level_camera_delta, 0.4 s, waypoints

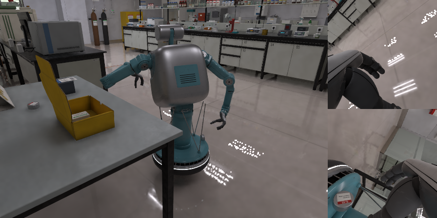R 423 866 1593, -86 37 -35, 37 0 -93, 83, tips 15 -3 124, 21 96 126, 4 95 126. L -232 598 1884, 0 100 0, -54 0 -84, 73, tips 15 -3 125, 21 -91 126, 4 -91 126. Base. Camera 1247, 0 41 91, 100 1 0

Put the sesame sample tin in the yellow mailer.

R443564458515521518501t500500500i500501500m500500500 L500500500500500500501t500500500i500499500m500500500
